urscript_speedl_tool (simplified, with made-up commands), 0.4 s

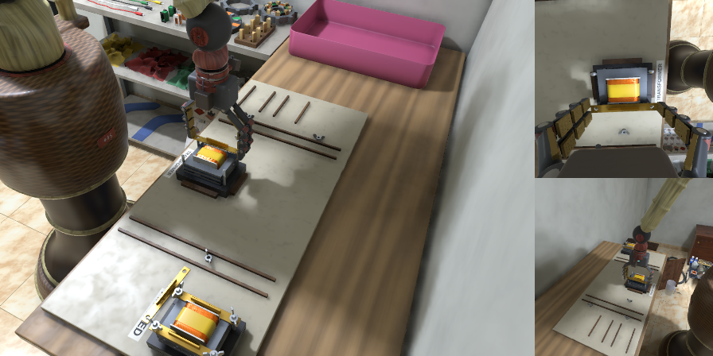R -89 604 684, 0 100 0, -91 0 42, 123. Base. Camera 692, 3 72 69, 100 -4 0

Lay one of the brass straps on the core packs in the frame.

speedl(in_tool([0.000, 0.000, 0.004, 0.00, 0.00, 0.00]), a=5)
rq_move(39)
set_base([0.000, 0.000, 0.000])
